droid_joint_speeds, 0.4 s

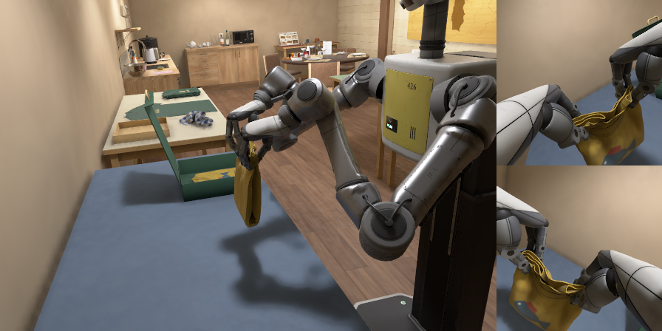R joints 47 31 -34 133 26 -100 64, 602 -64 298, 21 24 -95, 96 11 24, 1, tips 16 38 135, 25 53 135, 5 56 138, -11 51 131. L joints 49 28 -36 132 24 -102 66, 600 50 298, 22 -25 -94, -96 10 -25, 2, tips 16 -36 135, 25 -53 135, 5 -55 137, -11 -52 131. Torso joints 732. Base. Camera 793 973 649, -19 -91 -36, -97 22 -7

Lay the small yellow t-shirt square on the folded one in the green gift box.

[0.01, -0.01, -0.01, -0.01, 0.00, 0.00, 0.00, 1.00, 0.000, 0.000, 0.000, 0.000, 0.000, 0.000, 0.000, 0.000, 0.000, 0.000, 0.000, 0.000, -0.01, 0.01, 0.01, 0.00, 0.00, 0.01, 0.00, 1.00, 0.000, 0.000, 0.000, 0.000, 0.000, 0.000, 0.000, 0.000, 0.000, 0.000, 0.000, 0.000, 0.000, 0.003, -0.225, 0.005]
